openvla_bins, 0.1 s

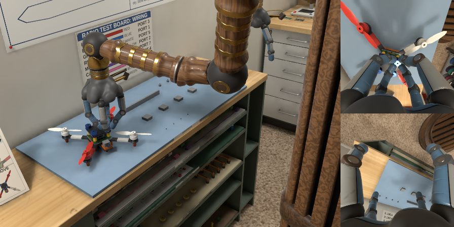R 343 -269 1546, 3 87 49, -83 30 -47, 195, tips 0 -110 179, 109 0 179, 0 109 179, -109 0 179. L -217 38 1256, 3 87 49, 100 -7 5, 14, tips 0 18 179, 16 0 179, 0 -16 179, -18 1 179. Base. Camera 1598, -3 -87 -49

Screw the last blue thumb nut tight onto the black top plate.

128 128 128 128 128 128 255 128 128 128 128 128 128 128 128 128 128 128 128 128 129 128 130 164 147 1 128 128 128 128 128 128 128 128 128 128 128 128 128 128 128
